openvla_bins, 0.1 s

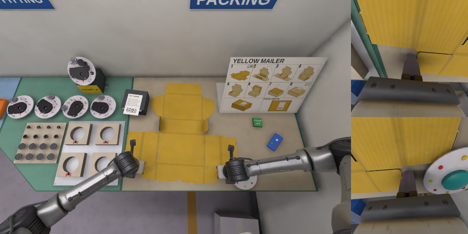R 228 262 775, 0 36 93, 100 -3 1, 0. L -184 241 784, 0 37 93, 99 13 -5, 0. Base. Head -11 69. Camera 835, 0 -36 -93

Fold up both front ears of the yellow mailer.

127 128 129 128 128 128 0 129 129 130 128 128 128 0 128 128 128 128 128
